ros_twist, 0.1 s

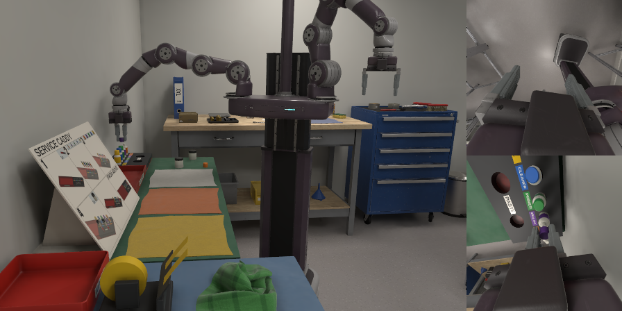R 243 -693 114, 0 0 -100, 46 -89 0, 20. L 202 402 355, 0 1 -100, -1 -100 -1, 94. Base. Camera 1664 392 431, -91 -34 -22, -35 94 1

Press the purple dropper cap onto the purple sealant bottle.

right_twist: {linear: {x: 0.000, y: 0.000, z: 0.000}, angular: {x: 0.00, y: 0.00, z: 0.00}}
right_gripper: {position: 0.000}
left_twist: {linear: {x: 0.000, y: 0.000, z: 0.000}, angular: {x: 0.00, y: 0.00, z: 0.00}}
left_gripper: {position: 0.094}
cmd_vel: {linear: {x: 0.000, y: 0.000}, angular: {z: 0.00}}
